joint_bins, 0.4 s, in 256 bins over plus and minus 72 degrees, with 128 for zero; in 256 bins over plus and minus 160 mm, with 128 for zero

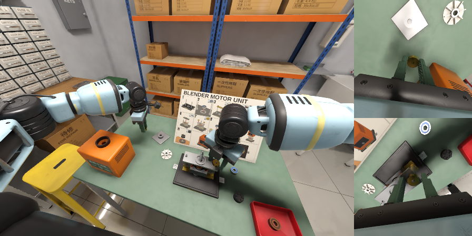R joints 128 25 -109 108 98 -74 114, 449 -83 930, 0 0 -100, -57 -82 0, 38. L joints 113 40 -96 79 91 -83 -43, 588 276 905, -1 0 -100, -99 -15 1, 26. Torso joints 426. Base. Head 12 40. Camera 187 17 1344, 75 15 -64, 20 -98 0

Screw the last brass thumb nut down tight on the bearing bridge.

128 129 132 128 129 124 74 88 134 126 131 144 129 122 174 0 128 128 128 128 128 128
